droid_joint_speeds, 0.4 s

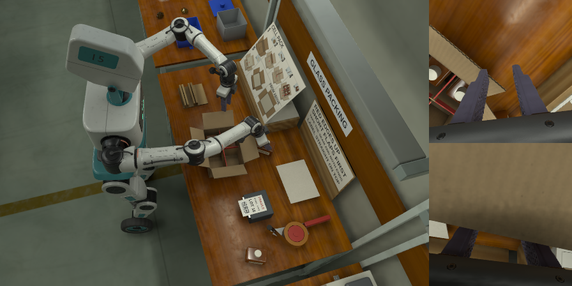R joints 89 -1 -106 35 -87 56 -157, 726 -38 917, 43 12 -90, -25 97 1, 56. L joints 106 29 -102 83 -75 83 -158, 528 128 1013, 4 -7 -100, 52 85 -4, 39. Torso joints 381. Base. Camera 339 -853 2454, 7 47 -88, 100 -7 5

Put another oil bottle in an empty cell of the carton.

[0.00, 0.00, 0.00, 0.00, 0.00, 0.00, 0.00, 0.87, 0.00, 0.00, 0.00, 0.00, 0.00, 0.00, 0.00, 0.70, 0.000, 0.000, 0.000, 0.000]
